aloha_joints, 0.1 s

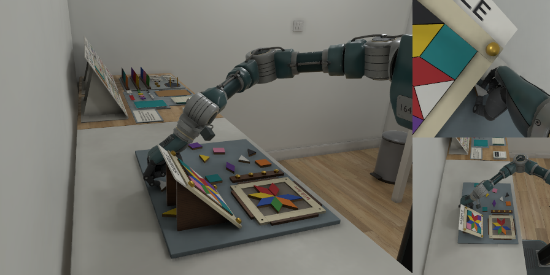R joints 78 48 -94 85 54 -48 50, 661 -213 837, 1 0 -100, 100 3 1, 11, tips 18 28 107, 17 64 109, 6 44 70, -10 40 62, -21 39 56. Torso joints 661. Base. Camera 812 570 1287, -30 -88 -37, -95 31 2
[1.363, 0.841, -1.643, 1.488, 0.940, -0.846, 0.878, 0.11, 0.018, 0.028, 0.107, 0.017, 0.064, 0.109, 0.006, 0.044, 0.070, -0.010, 0.040, 0.062, -0.021, 0.039, 0.056, 0.661, 0.000, 0.000, 0.000]

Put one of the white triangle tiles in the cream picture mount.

[1.372, 0.846, -1.638, 1.498, 0.946, -0.855, 0.870, 0.00, 0.018, 0.031, 0.105, 0.018, 0.058, 0.106, 0.006, 0.044, 0.068, -0.010, 0.040, 0.060, -0.021, 0.040, 0.054, 0.661, 0.000, 0.000, 0.000]
